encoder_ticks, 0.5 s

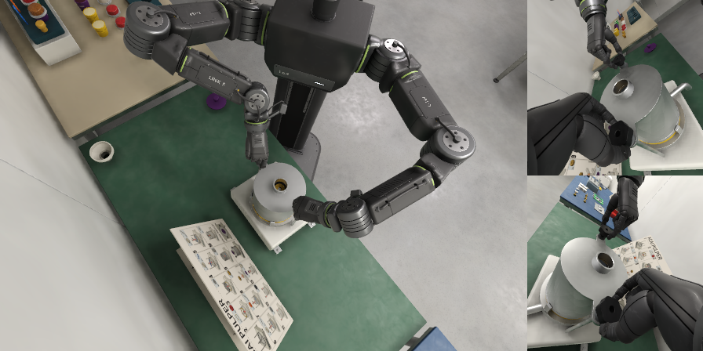R joints 118 36 -117 137 59 -60 88, 408 -50 1024, 0 0 -100, 92 40 0, 20, tips 11 16 104, 13 60 105, 5 38 52, -9 35 47, -18 35 43. L joints 98 40 -100 85 130 -67 -66, 524 114 1027, 0 0 -100, 20 98 0, 19, tips 12 -18 104, 12 -62 106, 5 -38 53, -8 -35 47, -18 -34 43. Torso joints 736. Base. Camera 775 11 1844, -36 -4 -93, -30 95 7
3390,2463,720,3607,2716,1361,3054,20,11,16,104,13,60,105,5,38,52,-9,35,47,-18,35,43,3160,2508,907,3011,3528,1283,1294,19,12,-18,104,12,-62,106,5,-38,53,-8,-35,47,-18,-34,43,736,0,0,2048

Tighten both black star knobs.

3394,2480,713,3594,2736,1425,2940,21,11,15,104,13,61,105,5,38,52,-9,36,47,-18,34,43,3174,2534,892,3057,3499,1346,1391,20,12,-17,104,12,-63,106,5,-38,53,-8,-35,48,-18,-35,43,736,0,0,2048
